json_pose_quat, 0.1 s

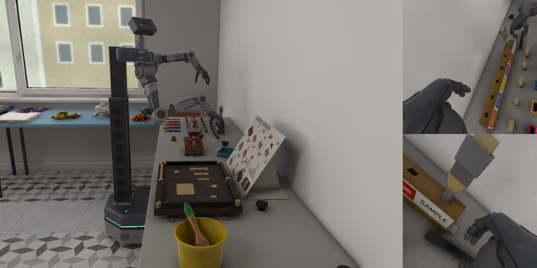R 544 -181 49, 1 0 -100, 100 8 1, 32, tips 15 23 124, 24 70 125, 7 70 125, -10 40 66, -21 39 59. L 490 340 309, 0 0 -100, -76 65 0, 96, tips 15 12 123, 24 -106 124, 6 -107 125, -10 -41 66, -22 -39 60. Base. Camera 243 -2150 555, 10 96 -26, 100 -10 2
{"right": {"position": [0.544, -0.181, 0.049], "rotation": [0.002, 0.678, 0.735, 0.003], "gripper": 0.032, "thumb": [0.015, 0.023, 0.124], "index": [0.024, 0.070, 0.125], "middle": [0.007, 0.070, 0.125], "ring": [-0.010, 0.040, 0.066], "little": [-0.021, 0.039, 0.059]}, "left": {"position": [0.490, 0.340, 0.309], "rotation": [0.000, 0.420, -0.907, 0.002], "gripper": 0.096, "thumb": [0.015, 0.012, 0.123], "index": [0.024, -0.106, 0.124], "middle": [0.006, -0.107, 0.125], "ring": [-0.010, -0.041, 0.066], "little": [-0.022, -0.039, 0.060]}, "base": [0.000, 0.000, 0.000]}

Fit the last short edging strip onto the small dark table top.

{"right": {"position": [0.544, -0.182, 0.042], "thumb": [0.015, 0.024, 0.124]}, "left": {"index": [0.024, -0.106, 0.125], "ring": [-0.010, -0.041, 0.065], "little": [-0.021, -0.039, 0.059]}}
